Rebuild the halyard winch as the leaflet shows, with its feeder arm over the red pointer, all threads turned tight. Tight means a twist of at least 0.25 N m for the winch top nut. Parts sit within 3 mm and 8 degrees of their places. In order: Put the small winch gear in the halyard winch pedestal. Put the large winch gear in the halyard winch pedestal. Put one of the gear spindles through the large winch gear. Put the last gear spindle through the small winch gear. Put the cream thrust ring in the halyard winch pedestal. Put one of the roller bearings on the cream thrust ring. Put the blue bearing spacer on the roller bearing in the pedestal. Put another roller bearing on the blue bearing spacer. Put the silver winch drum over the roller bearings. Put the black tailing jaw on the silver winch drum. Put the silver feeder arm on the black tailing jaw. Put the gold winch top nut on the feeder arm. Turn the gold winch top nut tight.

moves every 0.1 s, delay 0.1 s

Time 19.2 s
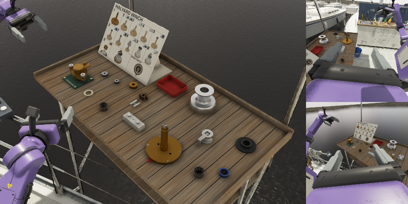C542 R430669426505520598599487497094e399708311 L381674546572521434431512428094e285711545

hold
R500497500 L500497500
R500491500e500491500 L500491500e500491500
R500481500e500482500 L500481500e500482500
R500472500e500473500 L500472499e500473500
R499467499e500469501 L499467499e501469500
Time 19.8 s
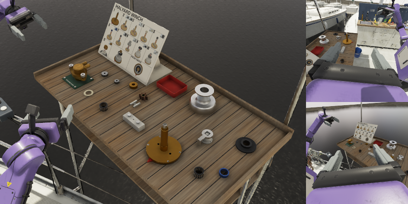C542 R430663426505520598599487497094e399703311 L381669546572521434431512428094e285706545

R500468500e500469501 L500468500e501469500
R500470500e500470501 L500469500e501470500
R500474500e500473500 L500474500e499473500
R500481500e499479498 L500481500e497479500
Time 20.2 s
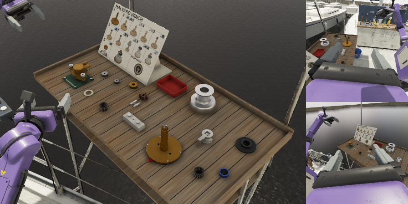C542 R430654426505520598599487497094e399693311 L381660546572521434431512428094e285696545

hold
hold
hold
hold
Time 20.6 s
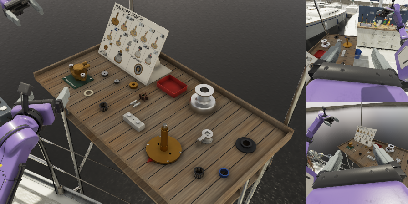C542 R430651426505520598599487497094e399690311 L381656546572521434431512428094e284693545

hold
hold
hold
B502500497
B506500490
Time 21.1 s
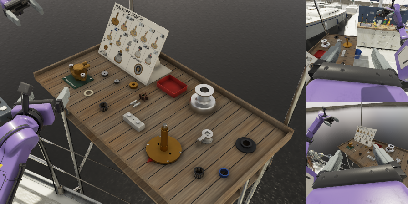C542 R430650426505520598599487497094e399690311 L381656546572521434431512428094e285693545

B512500481
B518500472
R503501499 B524499464
L504500500 B530499456
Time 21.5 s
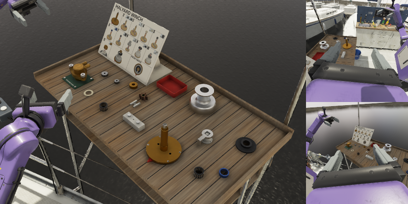C542 R436650420513520597599487490094e397690308 L397656544567521429426512434094e300693549

L503500499 B534498449
B539498443
R501500499 B543498436
B547497432
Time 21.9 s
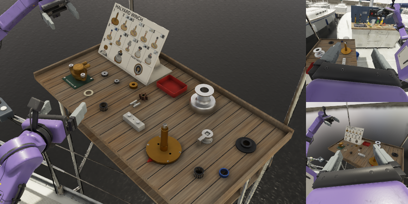C542 R448650408526520595596487476094e394690301 L426656536557521421418512444094e337693555

L502500499 B550497425
B553496421
B555496419
R500500498 L501500498 B556495415
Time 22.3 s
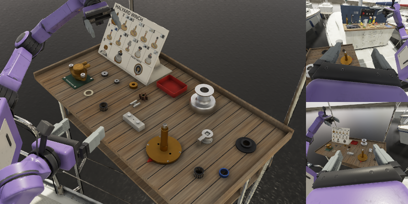C542 R464650386546520587589487456094e387690293 L470656516538521410408512463094e388693553

B558495415
B559495414
B559495415
B558495414
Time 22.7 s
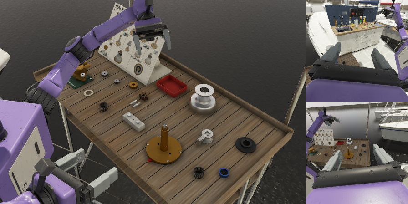C542 R475650357566520573575487436094e377690287 L514656482515521403402512487094e444693538

B556495416
B555495419
B553495423
B550496428
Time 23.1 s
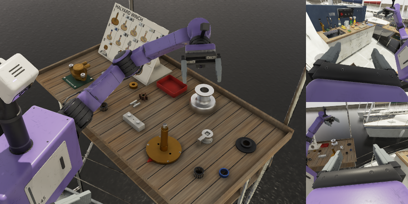C542 R479650324583520552555487418094e367690283 L549656433488521403402512515094e491693511

B546496433
B543497438
R498499501 B539497444
L498499501 B534498452
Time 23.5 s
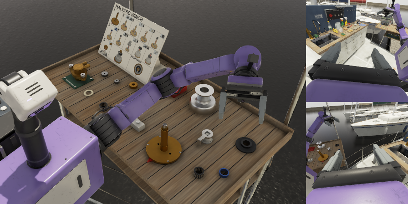C542 R477650303590520538541487410094e359690281 L564656399472521406406512531094e523693483

B528498458
L499499503 B523498467
R499499503 B518498474
B513499483
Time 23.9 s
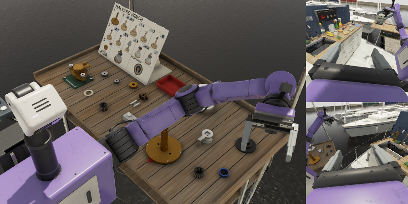C542 R473651289594520527530487405094e354690281 L571656374461521410410512542094e539693464

R501499502 L499499503 B507499491
B502499499
R500499502 L499499503 B500499505
B500499511
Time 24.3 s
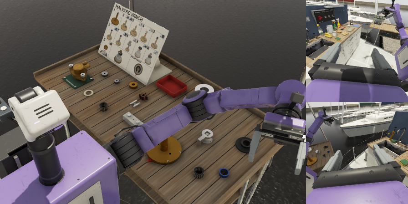C542 R474650286595520526528487405094e355690280 L573656370460521411410512543094e541693462

B501499518
B501499527
L501501500 B502499536
R501500502 B502499543
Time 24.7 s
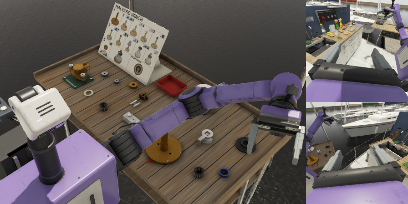C542 R480651289593520531534487407094e363690275 L574656379466521409408512537094e536693470

L500500503 B503499549
B503499555
B503499561
R501500500 B504499567
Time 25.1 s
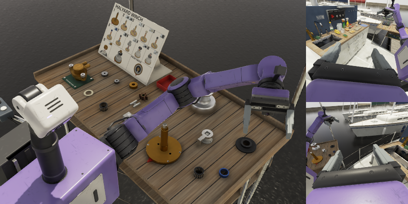C542 R495650298588520544547487413094e383690267 L576656400479521405404512524094e524693486

B504499571
B505499576
L500500501 B505499581
B505499584
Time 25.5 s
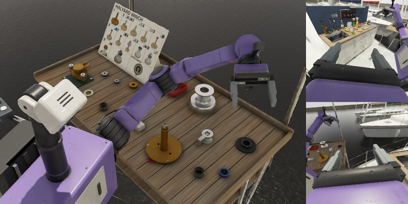C542 R515650314577520561564487424094e412689260 L572656430499521402401512504094e504693503

B505499588
B505499589
B505499591
B505499592
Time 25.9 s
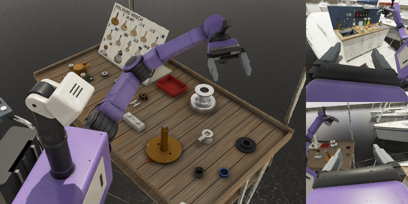C542 R533650337560520578580487442094e446689260 L560656464522521405403512480094e476693519

B506499592
B506499591
B506499591
B506499590
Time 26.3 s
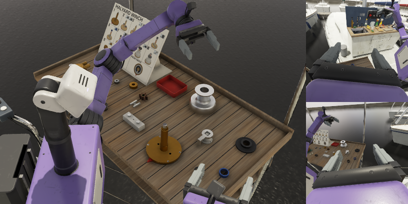C542 R545651365538520590592487464094e481689269 L540656495546521414411512456094e444693527

B506499587
B505499584
B505499580
B505498575
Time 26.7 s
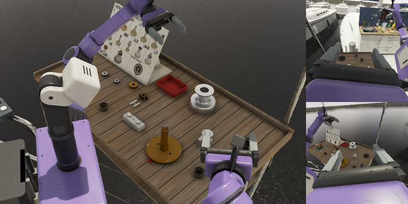C542 R550651397513520597599487489094e510689285 L510656521567521429426512434094e414693526

B506498571
B505498566
B505498560
B505498554
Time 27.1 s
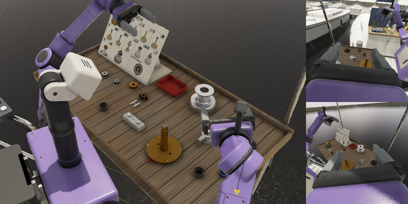C542 R549651417497520598599487506094e530689302 L489656533578521441438512423094e390693521

L500499499 B504498547
B503498541
B503498532
R500499498 B503498524
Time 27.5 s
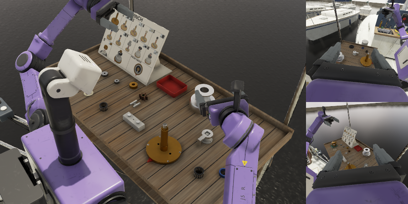C542 R545650433484520597597487519094e541689314 L471656540585521452449512415094e377693516

L502500499 B502498518
B501498511
L501500499
hold
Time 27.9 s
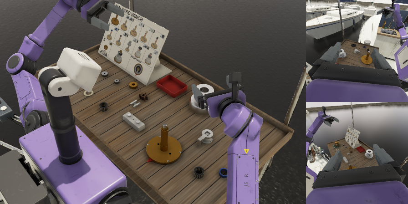C542 R544650438480520596596487523094e544689319 L465656542587521455453512413094e372693514

hold
hold
hold
hold
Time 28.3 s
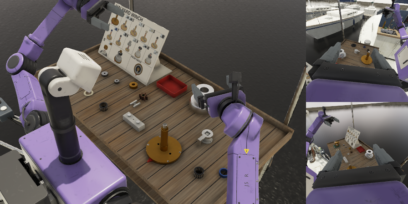C542 R544650438480520596596487523094e544690318 L466656541587521455452512413094e373693514

hold
L499510504500497502460 B500500500
L498521510499493504460
L497537517498488506468
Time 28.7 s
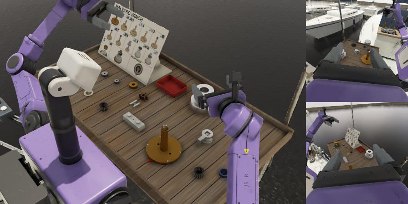C542 R544650437480520596596487523094e544690318 L466660543588523459456511411053e372694514

L495548523498484508500
L494556527498482510500
L494558528498481510500
L494559528497480511500
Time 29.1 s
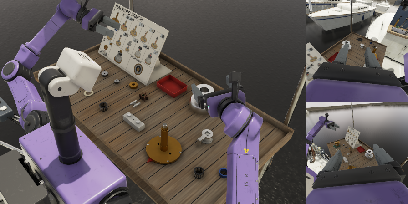C542 R544650438480520596596487523094e544690318 L464676551592531475472505404050e365703512

L493560528497480511500
L492560528497480511500
L492561528498481511500
L492560528498480511500
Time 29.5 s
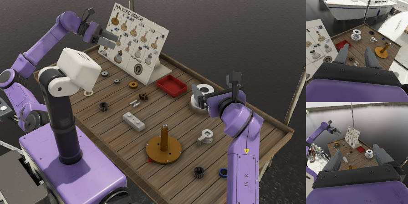C542 R544650438480520596596487523094e544690318 L461696560591541495494499400050e360711508

L492560528498480511500
L492560528497480511500
L491560527497480510500
L491560527498481511500
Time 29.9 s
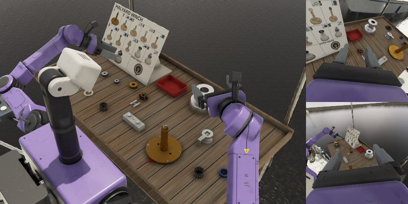C542 R544650438480520596596487523094e544689318 L459717570584552513518497402050e357715506

L490560527498480511500
L490560527498480511500
L490560527498480510500
L490559526498481510500
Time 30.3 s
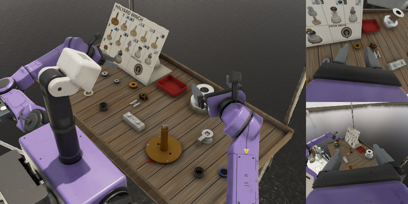C542 R544650438480520596596487523094e544690318 L455740580570564532543498410050e356717505

L492555524498483510500
L495547519498487507500
L500536513499492504500
L501522507500496502500
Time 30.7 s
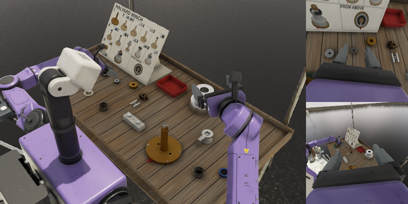C542 R544650438480520596596487523094e544690318 L453754586561569539555499416050e359715507

hold
L500502501
hold
hold
hold
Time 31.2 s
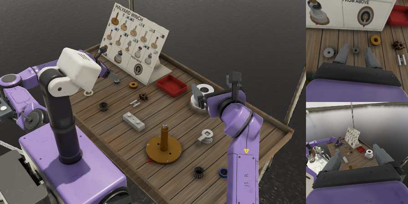C542 R544650438480520596596487523094e544690318 L454757587559570540556500417050e359714508

L503510502
L506520504
L508527506
L508525505
L505516504
